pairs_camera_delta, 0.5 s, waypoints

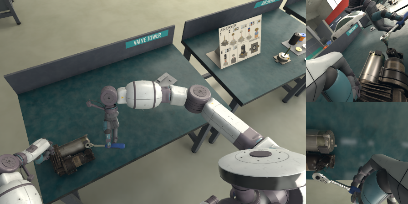R -218 214 1070, 2 96 -28, 10 28 95, 12, tips 21 40 153, 34 71 154, 9 76 154. L -515 258 1062, 1 42 91, -35 85 -39, 0, tips 30 -54 100, 25 -62 154, 8 -54 93. Base. Camera 1134, 5 -58 -81

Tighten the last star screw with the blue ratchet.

R: position x=-20 y=+56 z=-42 rotation rx=-1.9 ry=+23.8 rz=+34.8 grip=-12 thumb thumb_x=+15 thumb_y=+47 thumb_z=-24 index index_x=-3 index_y=-13 index_z=-5 middle middle_x=-2 middle_y=-29 middle_z=-17 | L: position x=-3 y=+13 z=+18 rotation rx=-1.2 ry=-0.3 rz=+0.0 thumb thumb_x=+1 thumb_y=-1 thumb_z=+0 index index_x=-1 index_y=-5 index_z=+0 middle middle_x=+0 middle_y=+0 middle_z=+0 | base forward=+0 left=+0 turn_left=+0.0
